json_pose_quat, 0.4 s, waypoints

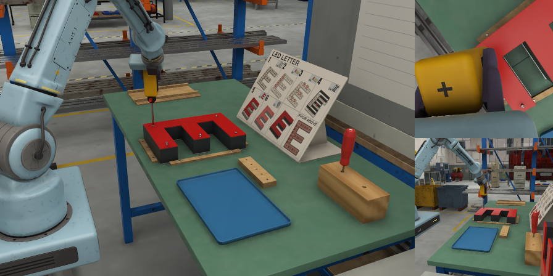R 480 440 235, 26 54 -80, 90 -44 -1, 41. Base. Camera 127 -834 622, 35 84 -42, 92 -38 1
{"arm": {"position": [0.480, 0.440, 0.235], "rotation": [0.169, -0.807, -0.500, -0.266], "gripper": 0.041}, "base": [0.000, 0.000, 0.000]}

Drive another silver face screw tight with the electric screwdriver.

{"arm": {"position": [0.479, 0.440, 0.240], "rotation": [0.171, -0.803, -0.505, -0.265], "gripper": 0.032}}
